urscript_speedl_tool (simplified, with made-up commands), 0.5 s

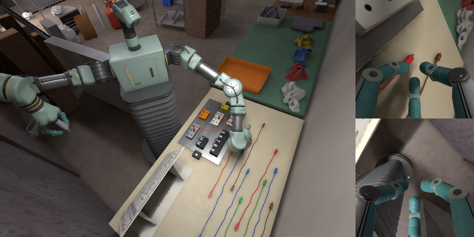R -535 519 361, 0 100 0, -91 0 42, 23, tips 0 -20 147, 17 9 146, -17 9 146. L 350 904 533, 52 58 63, 37 -81 45, 20, tips 0 17 147, 16 -9 147, -15 -9 147. Base. Camera 947, -8 80 59, 99 10 0

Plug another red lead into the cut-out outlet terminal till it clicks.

right: speedl(in_tool([-0.001, 0.000, 0.000, 0.00, 0.00, 0.00]), a=5)
right: rq_move(214)
right: set_thumb([0.000, 0.000, 0.000])
right: set_index([0.000, 0.000, 0.000])
right: set_middle([0.000, 0.000, 0.000])
left: speedl(in_tool([0.000, -0.008, 0.047, 0.00, 0.00, 0.00]), a=5)
left: rq_move(220)
left: set_thumb([0.000, 0.000, 0.000])
left: set_index([0.000, 0.000, 0.000])
left: set_middle([0.000, 0.000, 0.000])
set_base([0.000, 0.000, 0.000])
